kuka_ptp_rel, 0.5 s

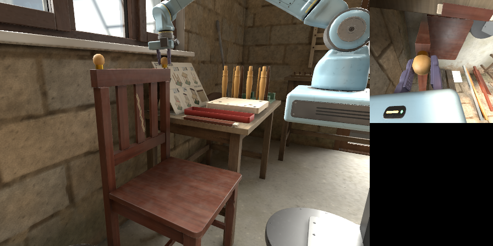R joints -4 53 -2 64 -23 79 -127, 697 37 906, -7 -3 -100, -95 -31 7, 32. Torso joints 483. Camera 115 872 892, 49 -83 -25, -86 -51 1

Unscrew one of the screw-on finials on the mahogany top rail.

PTP_REL {A1 1.84, A2 -0.74, A3 3.44, A4 1.51, A5 -3.48, A6 -2.14, A7 -13.19}
GRIP(43.3)
